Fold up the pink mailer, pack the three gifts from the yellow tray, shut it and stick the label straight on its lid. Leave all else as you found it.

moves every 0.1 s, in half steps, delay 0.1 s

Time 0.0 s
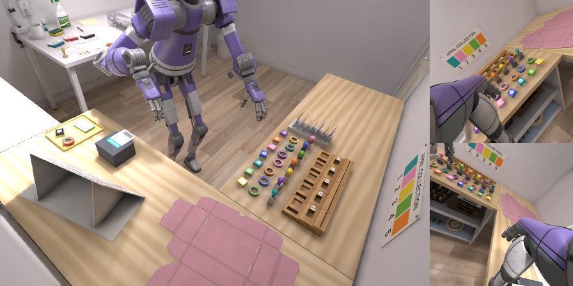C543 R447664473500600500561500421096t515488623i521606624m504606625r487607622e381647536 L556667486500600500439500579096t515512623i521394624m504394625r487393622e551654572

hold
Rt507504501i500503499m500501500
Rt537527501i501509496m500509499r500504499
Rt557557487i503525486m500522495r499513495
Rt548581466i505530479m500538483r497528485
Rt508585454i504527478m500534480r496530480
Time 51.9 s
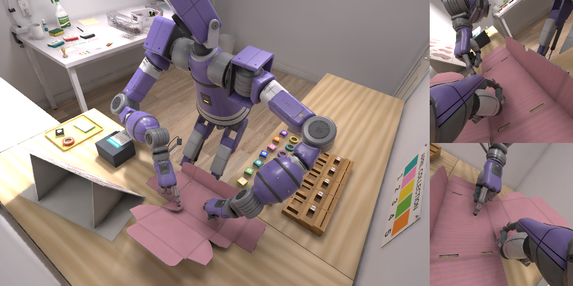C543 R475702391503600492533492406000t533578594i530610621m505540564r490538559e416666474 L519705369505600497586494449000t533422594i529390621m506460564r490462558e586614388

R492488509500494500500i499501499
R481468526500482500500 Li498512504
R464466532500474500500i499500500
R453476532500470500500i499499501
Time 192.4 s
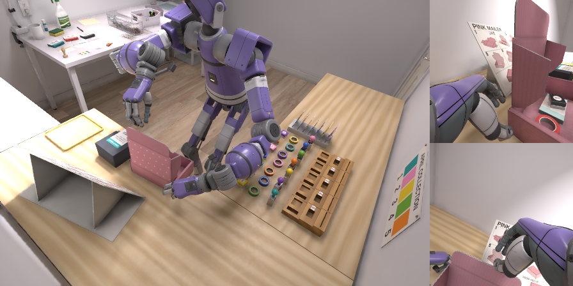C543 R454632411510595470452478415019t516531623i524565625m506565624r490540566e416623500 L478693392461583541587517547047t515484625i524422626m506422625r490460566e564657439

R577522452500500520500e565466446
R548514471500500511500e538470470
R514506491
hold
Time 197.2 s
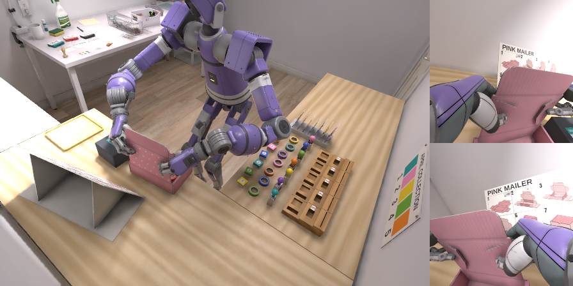C543 R438669415566565462451499413003t514540621i523557624m506558623r490542558e411652529 L468669399433565536548501588003t515460621i523442624m506442623r490459557e574656442

R505500489t501503500i500499500m500498500 L493502496t500499500i500501500m500500501
R504500496t500501499i500499499m500499499r500500501 L499502499t501499500i500501500m500501500r500500501
R501500504t500500499i500500499m500500499 L504502501t501499499i500500499m500500499
R497500509t500499499i500501499m500501499 L510502501t501500499i500499499m500499499
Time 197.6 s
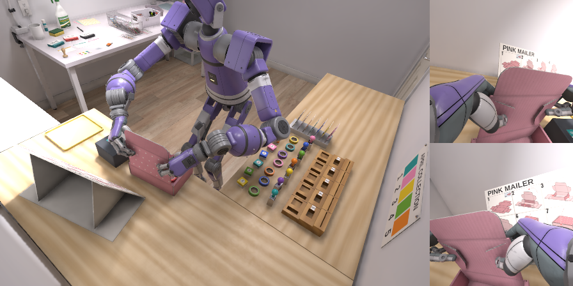C543 R438669414567564462451499413005t514539622i523558624m506558624r490542558e411652527 L467669398433564537548501587006t514462622i523442624m506442624r490458557e574656442

R492500514t500499500i500502500m500502500 L517502500t501501500i500498500m500498500
R485500519501500504500t500499500i500502500m500502500 L524500495497500497500t500501500i500498500m500498500
R478500520503500508500t500495500i500505500m500505500r500499502 L528498494494500492500t500506500i500495500m500495500r500501501
R469498518507500515500t501485502i500514501m500513501r500499504 L531496485493500485500t500515501i500486501m500487501r500501504
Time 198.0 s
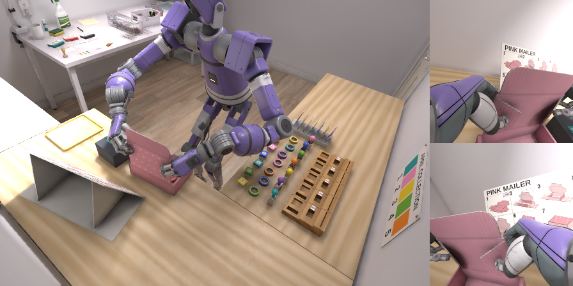C543 R436669418565567463452498413014t514534622i524563624m506563624r490542559e409651531 L472669398435567535549501587015t514467622i524437624m506437624r490459558e578654442

R462496516513500521500t501479502i500518501m500518501r500499505 L532496475490500479500t501521501i500481501m500482501r500501506
R455496509515500525500t501485502i500511501m500511501r500499505e477462495 L532496464485500475500t501515501i500488501m500488501r500500505
R451494505515500525500t500494500i500503500 L532494461485500475500t500506501i500497500m500496500r500500504
R455476509510500515500m500499500 L531476468491500483500m500501500
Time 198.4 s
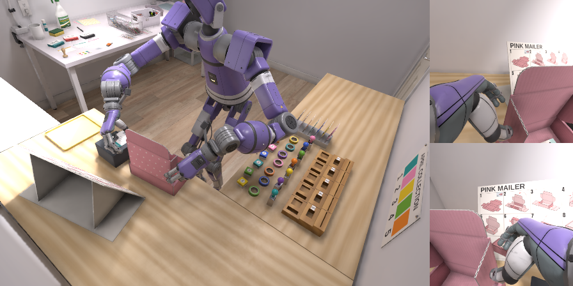C543 R426669420552580470452499412048t515516624i524578625m506579625r490540565e405644530 L480669391447580528549501587050t515486624i524421625m506421625r490460565e579647438

R468456516504500507500t500507500i500498500m500498500r500500501 L529468478497502494500
R483430517500500511500i500493500m500492500 L532502473496514501500t500499500
R499412513500502517500i500490500m500490500 L529546470493528504500
R509404508500502520500t500503500i500496500m500495500 L510568481490534507500
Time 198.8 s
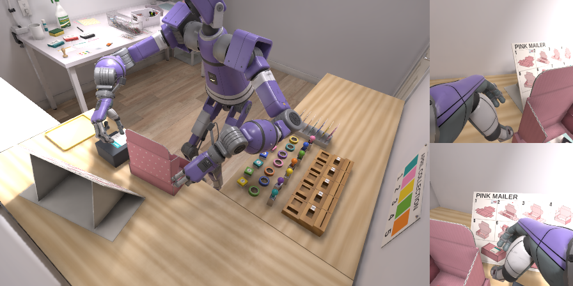C543 R421658424546584471452496413037t515521624i524573625m506573625r490540566e402639531 L486668386451582530555503584048t515485624i524422625m506422625r490460566e581644437

R520404502500500520500t500503500i500496500m500496500 L484574499489536506500
R541416489502500521500t500503500e501446453 L469572512489536506500
R559430473502502521500t500503500i500499500e513448438 L464568518489536506500
R574450460502502521500t501516496i499493498m500492497r500500498e527458426 L465566522489536506500
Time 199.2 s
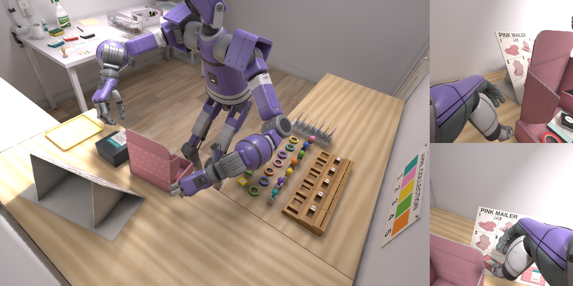C543 R428637422530591471451489413028t515525624i524568625m506567625r490540566e401626522 L481685387457582537577513563047t515484624i524422625m506422625r490460566e571654438

R583464452500502520500t500503500i500499500m500499500r501500500e539462419 L468560522490534504500
R587478447500502520500t501511497i499494499m500495498r500500498 L479538516494522503500
R584488447500500520500t499493502i500503501m500504502r500500501
R587500447502500521500
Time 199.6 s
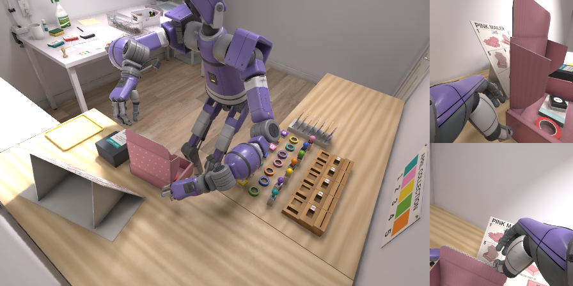C543 R444632412517594472452483414013t516535622i523563624m506563624r490540565e408620509 L477694390461583540586517548047t515484624i524422625m506422625r490460566e563657438

R585510446502502521500i501504501
R582520446500502520500e572476436
R575522450499500518500e567466448
R549516469499500513500e542468468
